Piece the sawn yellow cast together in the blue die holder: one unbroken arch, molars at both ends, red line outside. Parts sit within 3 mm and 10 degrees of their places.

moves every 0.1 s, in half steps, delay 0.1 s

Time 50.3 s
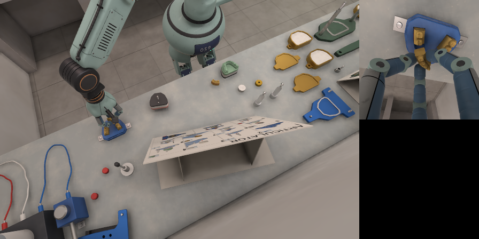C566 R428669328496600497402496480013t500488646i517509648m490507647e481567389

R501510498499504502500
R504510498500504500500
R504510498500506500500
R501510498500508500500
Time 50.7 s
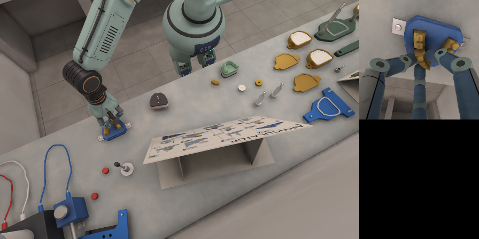C566 R428671328496600496402495482013t500488646i517509648m490507647e481568389

R500510500500512500500
R500508500500514500500
R500506500
R501504498500506500500
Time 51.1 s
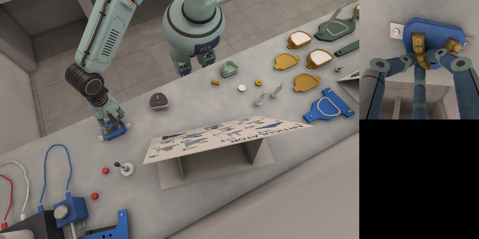C566 R429673327496600497401495491012t500488646i517509648m490507647e481569388

R503504500500510500500
R504504498500510500500
R501502498500506500500
hold
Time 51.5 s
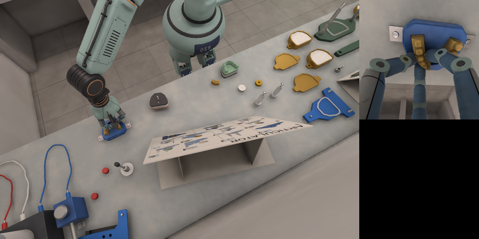C566 R429674327495600497400495497013t500488646i517509648m490507647e481569388

hold
Rt500491500i507504500m494503500
R500502500t500493498i506504499
Rt500492498m494503499
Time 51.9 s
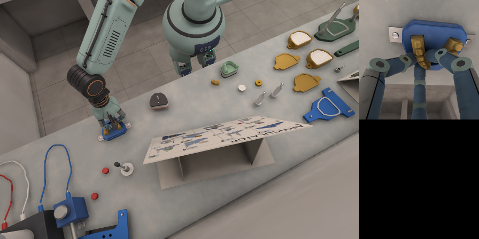C566 R429674327495600497400495497018t500485646i519510648m488508647e481569388

Rt500497500i505503500m497501500
Rt500500502i502501500m499500500
Rt500502502m501499501
Ri499500499m501499500
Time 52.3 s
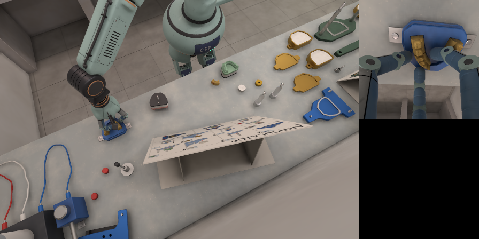C566 R429674327495600497400495497028t500481646i524513647m484510647e481569388

Rm501499500
Rt500501500
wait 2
R500484500
R500468500
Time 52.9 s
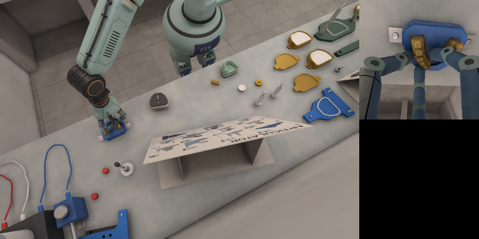C566 R429672327495600497400495497025t500483646i523513646m485509647e481568388

R504452501500496500500
R512442504500494500500
R534440515501492498500
R560442525501488498500
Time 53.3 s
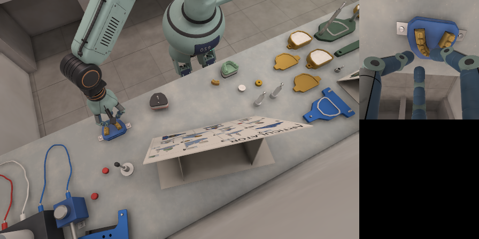C566 R433661329496600497400496493025t500483646i523513646m485509647e485561392

R585456535501486498500
R604470543501488498500
R612484546501488498500
R618492549503488497500
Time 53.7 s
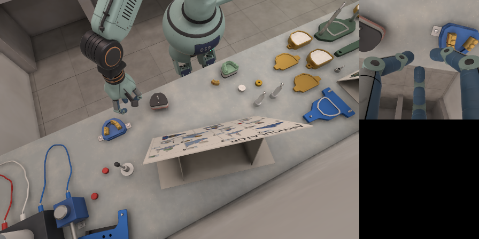C566 R454654338496600496401496483025t500483646i523513646m485509647e499546401

R618498549503488497500
R618500549503488497500
R619500547503486497500
R619502547503486497500
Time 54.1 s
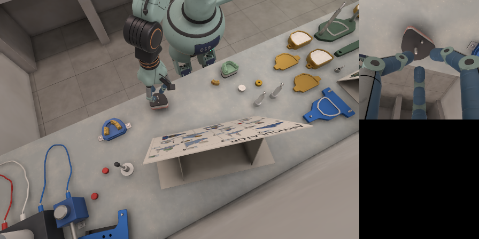C566 R483653350498600497404497473025t500483646i523513646m485509647e513537411

R618502549501488498500
R618500549501488498500
R616502547503488497500
R610504545503488497500
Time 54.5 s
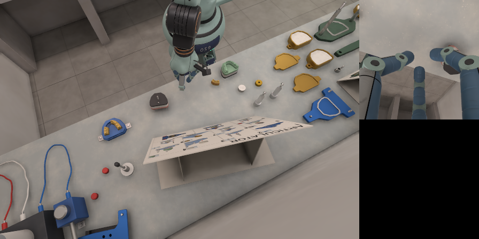C566 R505653359498600498406497465025t500483646i523513646m485509647e523531422

R601510540503488497500
R589514536503488497500
R577520532503488497500
R567528526503488497500
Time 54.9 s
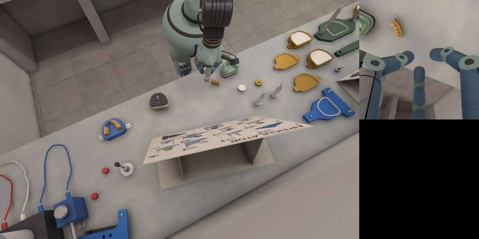C566 R524656368498600499410498456025t500483646i523513646m485509647e528529428

R549536519503488497500
R531540512501488498500
R516536505501486498500
R506532502501488498500
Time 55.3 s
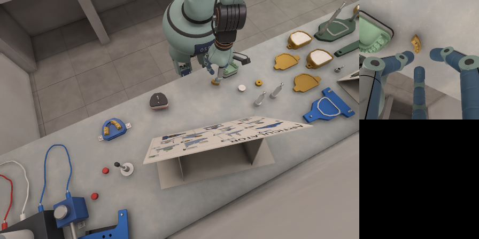C566 R532664371499600500415499448025t500483646i523513646m485509647e530531423

R503518500500494497500
hold
hold
hold
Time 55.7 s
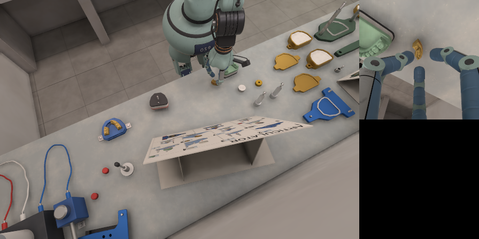C566 R532666371500600500416500445025t500483646i523513646m485509647e530532421

Rt500489500i493496500
hold
Rt500489500i493496500
hold
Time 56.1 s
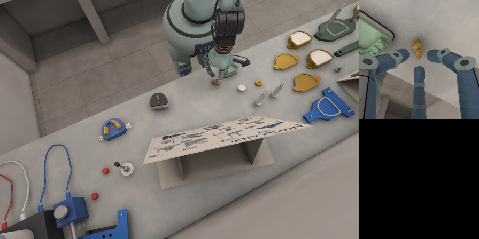C566 R532666371500600500416500445027t500472647i517510647m485509647e530532421

hold
hold
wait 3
R497504497500476500500
R497510495500454500500
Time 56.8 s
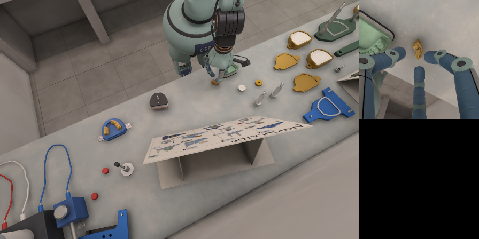C566 R532667371500600500418500443027t500470647i515509646m485509647e530532420

R497514495500448500500
R497514495500448500500
R497516495499450502500
R498518496499452502500
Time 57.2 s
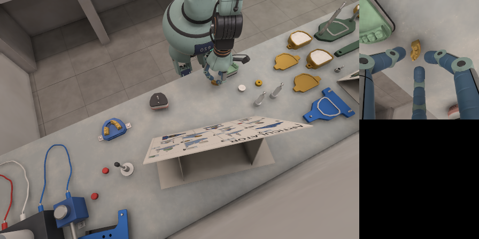C566 R531669370500600500446500416027t500470647i515509646m485509647e530534417

R500524500502462501500
R500526503500478500500
R500524503500490500500
R500520503
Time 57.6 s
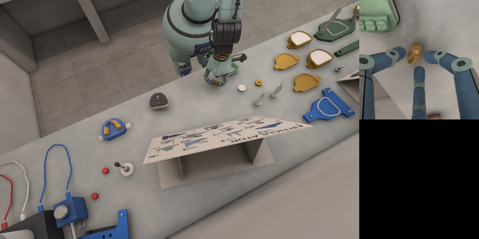C566 R531675370500600500468500405027t500470647i515509646m485509647e530536412

R500512500
R500504500
hold
hold
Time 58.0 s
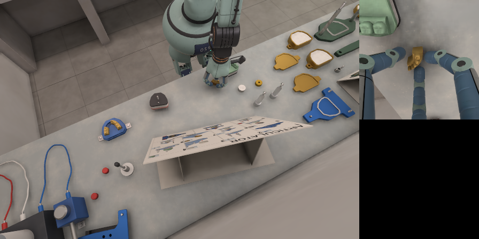C566 R531677370500600500468500405027t500470647i515509646m485509647e531537411

Rt500510501i495497500m506496500
hold
Rt500511500
Rt500508499
Rt500507499
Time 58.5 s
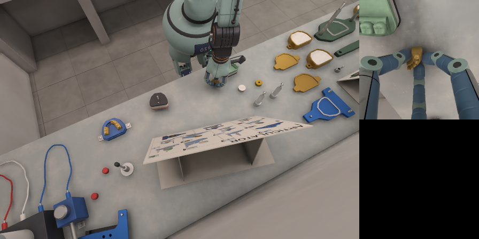C566 R531677370500600500468500405013t500480648i511506647m490506647e531537411

Rt500510498m503498499
Rt500512496i499497499m504496498
Rt500513495i498496499m505494498
Rt500513493i498494498m505492496
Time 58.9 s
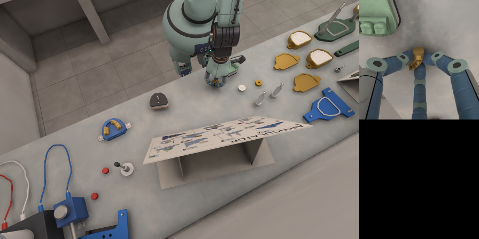C566 R531677370500600500468500405012t500484648i511508647m491508647e531537411

Rt500513492i497492497m505489495
Rt500512492i496490497m505487494
hold
hold
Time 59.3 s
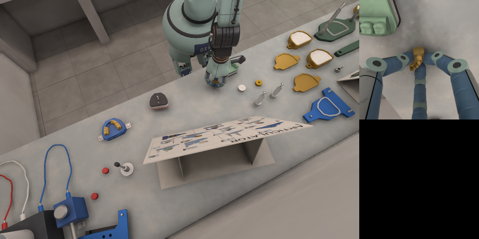C566 R531677370500600500468500405011t500483647i511506647m491506647e531537411

R500494500
R500490500
R500484500
R500478500
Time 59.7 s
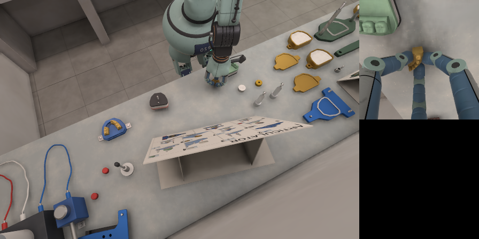C566 R531675370500600500468500405011t500483647i511506647m491505647e530536413

R500474500
R500474500
R500484500
hold
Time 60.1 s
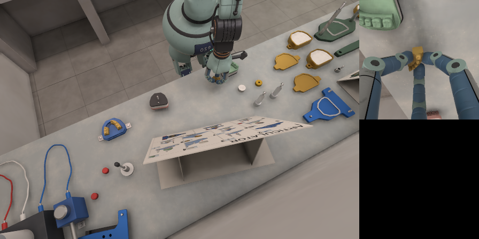C566 R531670370500600500468500405011t500483647i511506647m491505647e530534417

R500500500
hold
R500496500
R500478500
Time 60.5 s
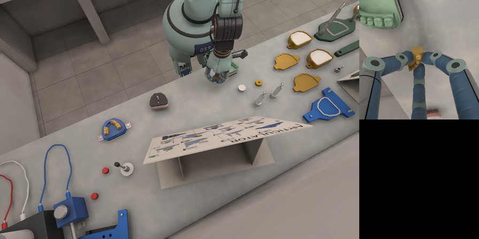C566 R531669370500600500468500405011t500483647i511506647m491505647e530534417

R497458500500502500500
R481444498500516500500
R460440496500532500500
R429450492498540499500
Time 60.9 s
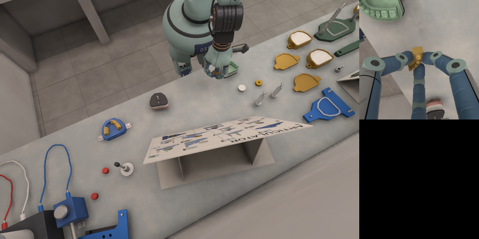C566 R525657369500600500453500412011t500483647i511506647m491505647e528530427

R402466488499540502500
R386482485499540502500
R376492485499542502500
R370498483500542503500
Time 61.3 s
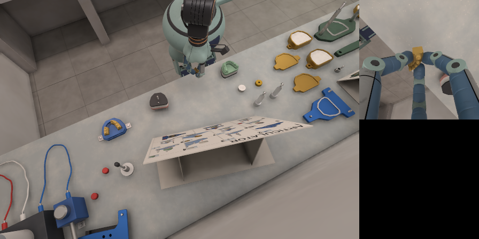C566 R503653366501600498431499428011t500483647i511506647m491505647e523530426

R374500478500540503500
R375502471500542503500
R374502465499542502500
R377502458497542503500
